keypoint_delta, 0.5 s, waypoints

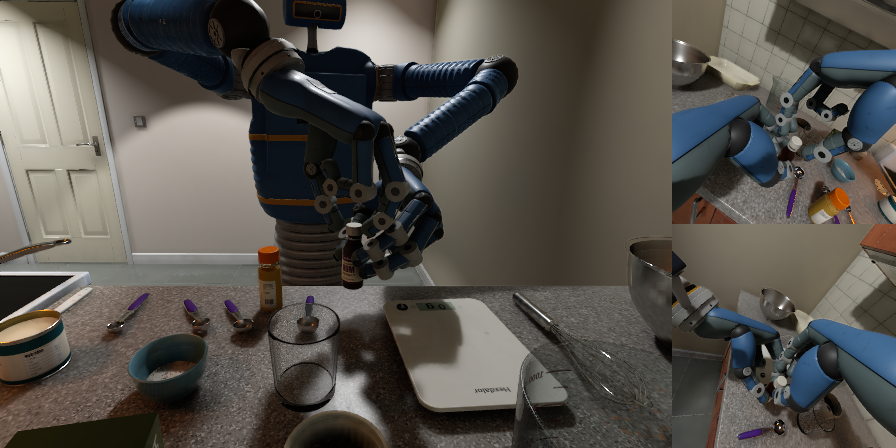R 28 140 482, 9 99 -4, 90 -10 -43, 36, tips 27 44 198, 42 106 200, 11 106 199, -18 65 106. L 37 202 487, -66 55 -51, -60 1 80, 26, tips 27 -47 198, 42 -98 199, 11 -99 199, -18 -68 91. Camera 1214, 0 30 95, 100 -1 0

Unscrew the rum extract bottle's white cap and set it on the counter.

R503495505506500514478500466t500500500i500501500m500500500r500500500 L489500512526500464516500493t503467490i497517494m499518492r500501500
